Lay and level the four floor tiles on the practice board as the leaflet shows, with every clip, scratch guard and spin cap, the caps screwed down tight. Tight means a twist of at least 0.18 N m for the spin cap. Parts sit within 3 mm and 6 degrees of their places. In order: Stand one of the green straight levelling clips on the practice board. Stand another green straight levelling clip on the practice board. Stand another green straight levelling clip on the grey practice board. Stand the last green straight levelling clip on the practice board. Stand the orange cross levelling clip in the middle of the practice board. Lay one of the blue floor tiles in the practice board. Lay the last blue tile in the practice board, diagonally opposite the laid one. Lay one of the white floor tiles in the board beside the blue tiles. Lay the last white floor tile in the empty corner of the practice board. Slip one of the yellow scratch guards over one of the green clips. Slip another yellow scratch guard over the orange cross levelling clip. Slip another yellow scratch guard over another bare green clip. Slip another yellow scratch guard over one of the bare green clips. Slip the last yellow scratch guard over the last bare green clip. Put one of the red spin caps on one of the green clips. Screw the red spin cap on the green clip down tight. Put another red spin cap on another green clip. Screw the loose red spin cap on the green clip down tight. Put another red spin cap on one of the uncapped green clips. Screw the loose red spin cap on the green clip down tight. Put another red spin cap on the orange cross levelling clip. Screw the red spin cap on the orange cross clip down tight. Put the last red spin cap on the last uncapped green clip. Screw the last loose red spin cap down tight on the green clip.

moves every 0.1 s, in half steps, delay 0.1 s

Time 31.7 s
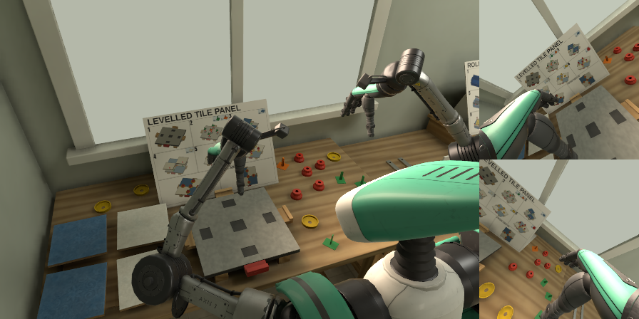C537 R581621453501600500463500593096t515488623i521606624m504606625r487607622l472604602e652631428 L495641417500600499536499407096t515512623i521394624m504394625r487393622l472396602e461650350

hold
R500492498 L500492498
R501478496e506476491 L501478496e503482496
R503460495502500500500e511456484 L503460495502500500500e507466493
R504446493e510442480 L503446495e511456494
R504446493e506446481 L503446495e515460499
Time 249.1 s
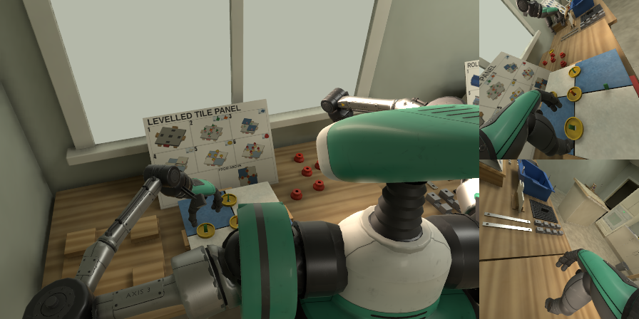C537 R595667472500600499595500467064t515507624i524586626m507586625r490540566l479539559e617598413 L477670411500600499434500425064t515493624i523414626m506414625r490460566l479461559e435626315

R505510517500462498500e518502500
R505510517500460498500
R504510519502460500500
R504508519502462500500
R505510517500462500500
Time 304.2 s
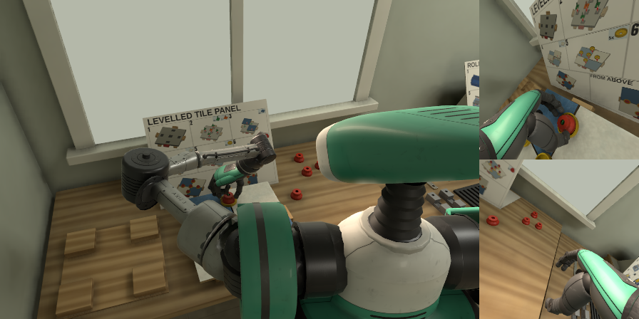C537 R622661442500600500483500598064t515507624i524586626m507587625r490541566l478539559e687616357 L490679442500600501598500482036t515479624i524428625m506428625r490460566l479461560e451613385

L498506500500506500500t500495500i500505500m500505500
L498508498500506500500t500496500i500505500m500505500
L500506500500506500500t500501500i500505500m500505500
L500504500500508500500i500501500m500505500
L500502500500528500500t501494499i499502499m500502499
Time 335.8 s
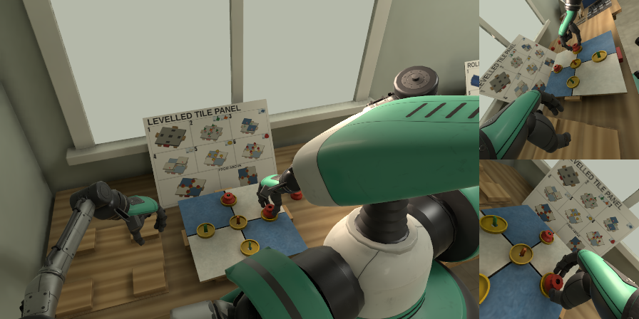C537 R522679427500600500447500585027t515525625i524567626m506567626r490540566l479539560e605590437 L443668393500600500442500419042t515482625i523425626m507425625r490460566l479460559e437613293

R500500500500516500500i500494500m500499500
R500502500500552500500i500494500
R500502498500590500500t500505499i500498499m500497499e411502498
R501502496500608500500t501511498i499497498m500494498r500500499l500500498
R501502496500612500500r500500497
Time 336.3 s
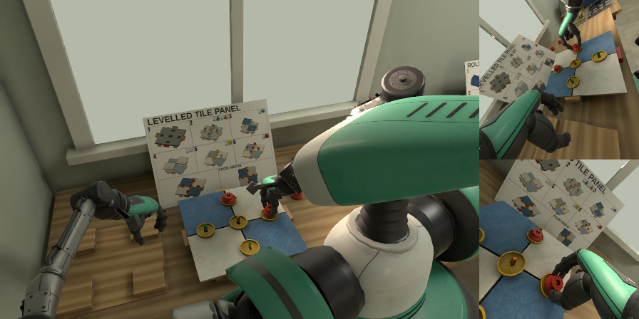C537 R522679427499600500491500600026t514523625i524562626m506566626r490540566l479539560e590591436 L443668393500600500442500419042t515482625i523425626m507425625r490460566l479460559e437614293

R501502496498612500500t502508498l501500497e420524490
R503502496498612500500t502509498i499496499r500500497
R501502496498614500500t502510498i499495499m499492498l500501498
R499502496498614500500t501511498r499501498l500501498e455516489 Le500502500
R498502498498612500500t501512497i499494498m500491497r499501498e465506489
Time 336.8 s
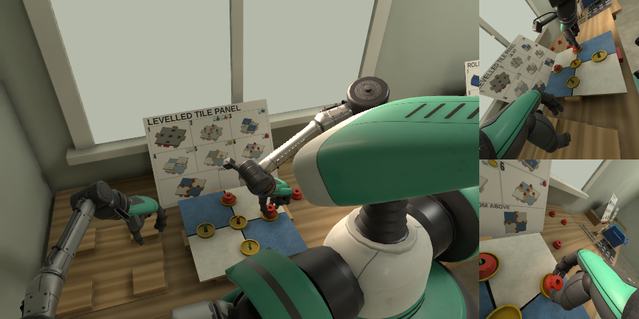C537 R523679427500600501580500560025t515524624i524563625m506566626r491540562l479540556e574597434 L443668393500600500442500419042t515482625i523425626m507425625r490460566l479460559e437614293

R498502498498612500500t501512497i499493498r500501498l500501498
R498502498498614502500t501513497m500490496r500501498l500501498
R498502500500614502500t501515497i499492498r500501498l500501498
R498502500500614502500t502516496m499489495r500501498l500500498
R498502500499614504500e541510518
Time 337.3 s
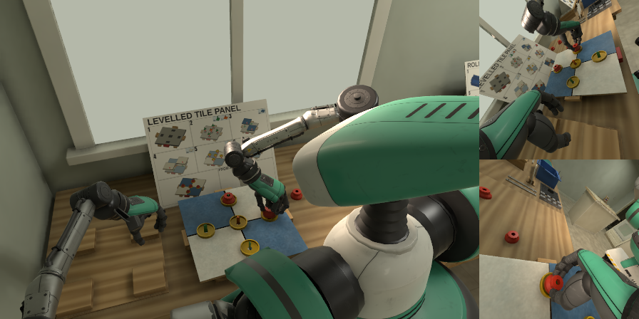C537 R523679426501600500593499464024t514525624i524562625m507566626r490542559l478541553e575603436 L443668393500600500442500419042t515482625i523425626m507425625r490460566l479460559e437614293

R498502502499614504500t502517496i498492497r500501498l500500499e561514522
R497502504500614502500
R497502504500614502500
R497502504502614502500
R499502506502614502500
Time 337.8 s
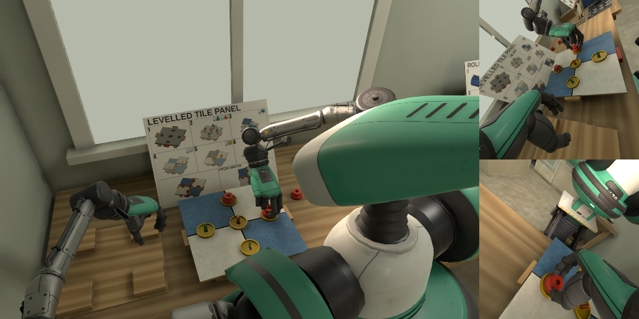C537 R522679426501600500518499402024t514525624i524562625m506565625r490543557l478541552e593605441 L443668393500600500442500419042t515482625i523425626m507425625r490460566l479460559e437614293

R499502506502614502500
R501502506501614504500e598478491
R501502506501612504500
R500502508502608502500
R501502506500602502500
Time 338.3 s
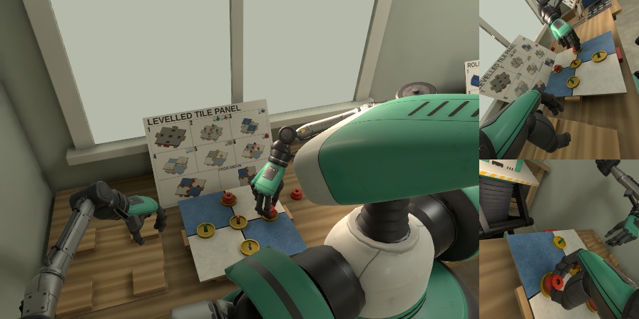C537 R522679426501600500426500432023t514526624i524563625m506566625r490543557l478541552e616598438 L443668393500600500442500419042t515482625i523425626m507425625r490460566l479460559e437613293

R501500506499570504500
R501500504500532502500e509474487
R501500504502508500500
hold
Ri498490497m500491498l500501499
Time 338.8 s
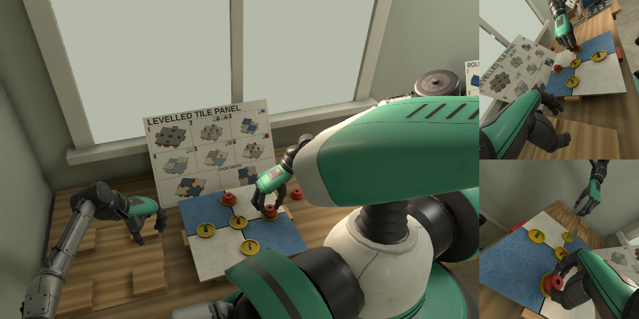C537 R522679426499600499405499468023t514526624i524563625m506565625r490543557l478541552e619592435 L443668393500600500442500419042t515482625i523425626m507425625r490460566l479460559e437614293

R500500500500500500500
hold
hold
hold
hold
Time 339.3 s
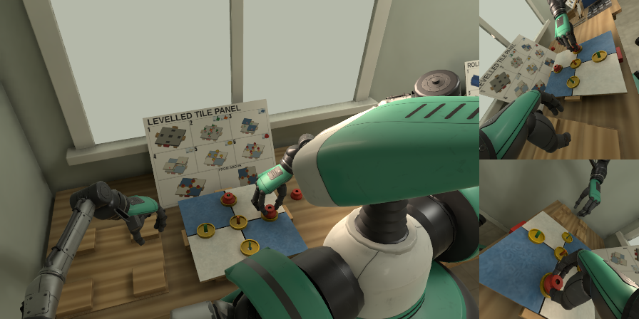C537 R522679426499600499405498468023t514525624i524562625m506564625r490543556l478542551e619592435 L443668393500600500442500419042t515482625i523425626m507425625r490460566l479460559e437614293

R500500500500500500500
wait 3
R500500502500496498500t501510497i499494498m500495498
R500500502500488498500t500502500i500499500m500499500
R502500502500478498500t500499500i500501500m500501500e502534511
R502502500500464498500t499499500i500502500m500502500
R502502500500434498500t499498500i500502500m500503500
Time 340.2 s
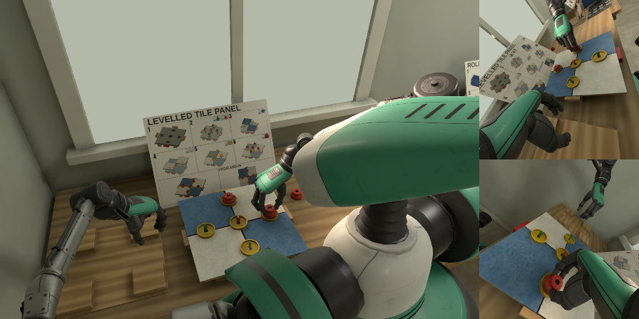C537 R522679426500600500410500457026t515524625i525564626m506565625r490543556l478542551e619597437 L443668393500600500442500419042t515482625i523425626m507425625r490460566l479460559e437614293

R500502500500406498500t500497500i500502500m500503500
R500502498500392500500t500495500i499508499m500507500r500499502l501498502
R500500498500390500500t501498500r500497504l500499502
R501500496500390500500t501500500m500504500r500498506l501498505
R499500496500390498500i500501500r500499504l500499503
